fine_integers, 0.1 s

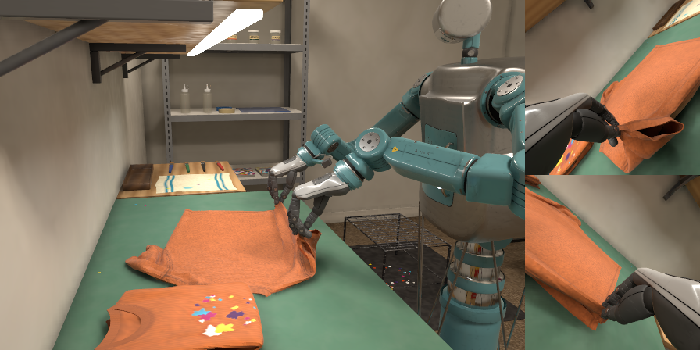R 565 -84 46, 16 0 -99, 99 -1 16, 0, tips 15 40 125, 22 51 126, 4 45 123. L 528 279 89, 15 -1 -99, -99 7 -15, 0, tips 16 -51 123, 20 -65 125, 5 -39 121. Base. Camera 628 1109 414, -1 -97 -24, -100 1 0
56517,-8362,4607,21452,21243,1734,0,1541,3972,12534,2211,5120,12597,367,4482,12316,52811,27876,8890,-20683,22192,-1745,0,1637,-5118,12295,2006,-6492,12508,520,-3908,12086,0,0,0

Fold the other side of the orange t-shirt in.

57258,-8472,4614,21308,21100,2000,0,1939,7273,10865,1880,2783,11451,466,3976,11957,54968,27858,9199,-20863,21619,-2067,0,1882,-7583,10962,1970,-4567,11845,460,-3773,12010,-1,-12,0
